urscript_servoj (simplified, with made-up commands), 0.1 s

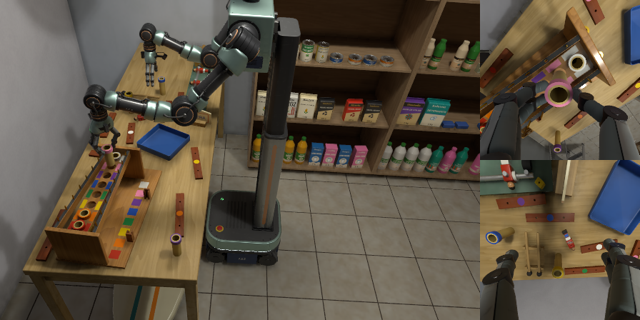R joints 24 -5 91 -5 -115 -90, 528 -209 250, 0 0 -100, 0 100 0, 126, tips 0 -75 146, 12 74 147, -12 74 147. L joints 37 19 69 15 -107 39, 589 384 267, 0 0 -100, -70 -71 0, 34, tips 0 25 145, 12 -25 147, -12 -26 147. Torso joints 931. Base. Camera 78 1501 1260, -1 -74 -67, -100 -3 5
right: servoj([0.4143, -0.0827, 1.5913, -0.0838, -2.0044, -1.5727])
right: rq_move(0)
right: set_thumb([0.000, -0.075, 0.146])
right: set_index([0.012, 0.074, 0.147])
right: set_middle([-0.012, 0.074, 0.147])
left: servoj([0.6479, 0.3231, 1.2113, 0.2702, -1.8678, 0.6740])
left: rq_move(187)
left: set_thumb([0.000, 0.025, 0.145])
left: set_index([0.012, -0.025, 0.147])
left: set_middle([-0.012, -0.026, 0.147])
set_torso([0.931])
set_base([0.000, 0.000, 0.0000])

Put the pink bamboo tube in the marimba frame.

left: servoj([0.6387, 0.3136, 1.2003, 0.2541, -1.8452, 0.6719])
left: rq_move(217)
left: set_thumb([0.000, 0.014, 0.142])
left: set_index([0.012, -0.016, 0.145])
left: set_middle([-0.012, -0.016, 0.145])
set_base([0.000, 0.000, -0.0001])
